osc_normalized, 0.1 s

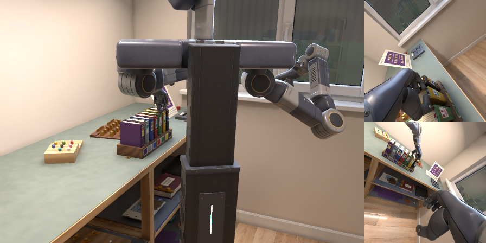R 324 -415 290, 14 0 -99, 78 62 11, 50, tips 15 14 124, 21 79 125, 4 79 125, -13 80 122, -27 82 109. L 616 78 159, -1 0 -100, -87 49 1, 5, tips 17 -32 107, 19 -59 108, 6 -44 75, -10 -40 66, -21 -39 59. Base. Camera -1059 224 590, 95 -14 -28, -14 -99 2

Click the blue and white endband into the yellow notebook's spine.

[0.000, 0.000, 0.000, 0.000, 0.000, 0.000, -0.04, 0.000, 0.000, 0.000, 0.000, 0.000, 0.000, 0.000, 0.000, 0.000, 0.000, 0.000, 0.000, 0.000, 0.000, 0.000, -0.001, 0.000, -0.019, 0.000, 0.000, 0.000, 1.00, 0.000, -0.007, 0.000, 0.000, 0.009, 0.001, 0.000, 0.000, 0.000, 0.000, 0.000, 0.000, 0.000, 0.000, 0.000, 0.000, 0.000, 0.000]
